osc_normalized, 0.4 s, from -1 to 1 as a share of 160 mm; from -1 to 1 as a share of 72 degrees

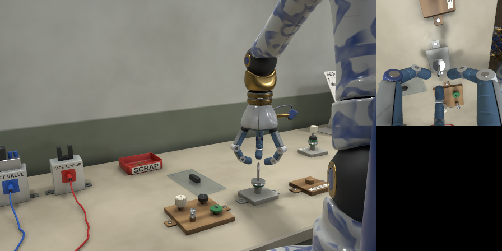R 442 -122 96, 1 0 -100, -75 66 -1, 35, tips 0 -25 132, 22 12 132, -22 13 133. Base. Camera -187 387 379, 87 -44 -23, -45 -89 -3

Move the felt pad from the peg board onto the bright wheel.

[-0.107, 0.410, 0.028, -0.003, 0.003, -0.092, 0.52, 0.000, 0.000, 0.000, 0.000, 0.000, 0.000, 0.000, 0.000, 0.000, 0.000, 0.000, 0.000]
